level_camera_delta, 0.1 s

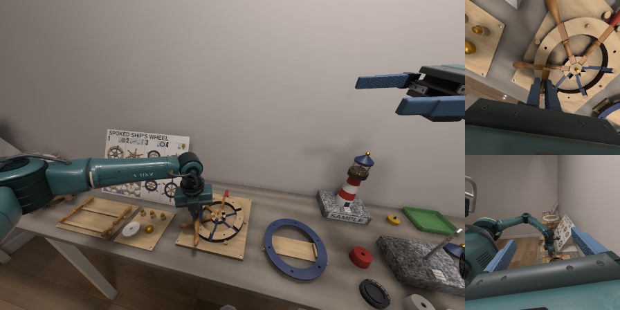R 238 39 260, -98 7 17, 16 -13 98, 110. L -119 450 351, -1 100 0, 99 1 13, 10. Base. Camera 525, 0 51 86, 100 0 0

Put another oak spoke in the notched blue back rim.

R500500500 L526503498500519500490 B500500500
